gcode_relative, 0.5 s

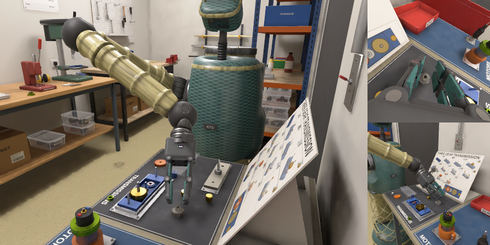R 721 65 59, 72 24 -65, 31 -95 0, 28. Camera 1208 270 429, -88 -35 -32, -37 93 1

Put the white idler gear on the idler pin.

G91 G1 X0.4 Y-0.4 Z-11.9 A0.0 B0.0 C0.0 S22.4
